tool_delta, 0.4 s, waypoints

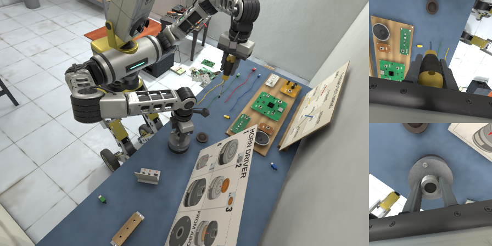R 50 677 494, 0 100 0, 38 0 -92, 33. L 208 446 642, 0 100 0, -81 0 59, 32. Base. Camera 1538, 8 77 64, 99 -10 0

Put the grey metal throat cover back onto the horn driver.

R500500501500500500542 L500500500500500500485 B500500500
